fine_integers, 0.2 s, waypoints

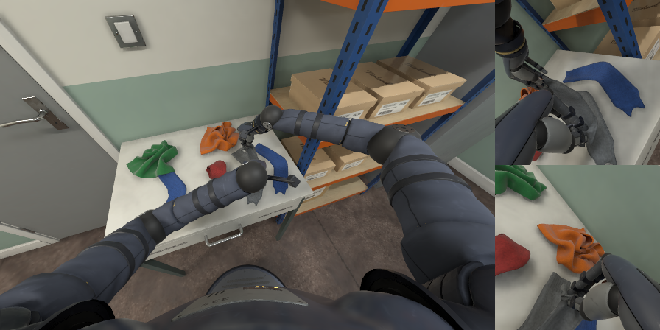R 631 -44 898, 1 1 -100, 80 60 2, 0, tips 15 39 125, 22 51 126, 6 50 126, -13 47 121, -28 49 109. L 440 -73 898, 2 0 -100, -97 23 -2, 0, tips 15 -38 126, 22 -50 126, 7 -50 126, -13 -47 122, -28 -49 109. Base. Head -5 52. Camera 125 -7 1407, 61 -5 -79, -9 -100 0
63114,-4418,89835,14044,28028,297,0,1517,3893,12472,2174,5117,12591,621,5005,12581,-1274,4714,12116,-2803,4901,10937,43982,-7349,89786,-19417,24428,-209,0,1472,-3814,12569,2191,-4999,12553,709,-4985,12597,-1261,-4656,12184,-2802,-4939,10946,0,0,0,-876,9069

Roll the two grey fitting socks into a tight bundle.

63362,-5117,86287,13255,28412,180,0,1974,7632,10442,1854,2751,11399,467,3831,11923,-1271,4796,12109,-2795,4897,10937,44124,-7931,86238,-20127,23908,-184,0,2018,-7963,10331,1846,-2871,11447,475,-3717,11899,-1261,-4650,12185,-2794,-4935,10946,-1,0,-4,-860,9070
